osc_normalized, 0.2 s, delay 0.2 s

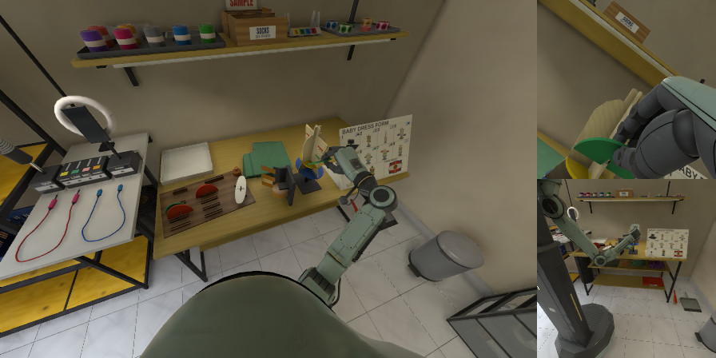R 603 -355 1048, 76 14 -63, 63 9 77, 0, tips 19 47 148, 30 64 150, 7 64 149, -14 52 67. Base. Head -11 48. Camera 107 -15 1543, 66 -13 -74, -19 -98 0

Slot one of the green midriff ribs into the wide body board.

[0.029, 0.008, -0.022, -0.002, -0.014, 0.000, 1.00, 0.000, 0.000, 0.000, 0.000, 0.000, 0.000, 0.000, 0.000, 0.000, 0.000, 0.000, 0.000, 0.000, 0.000, 0.000, 0.000, 0.000]
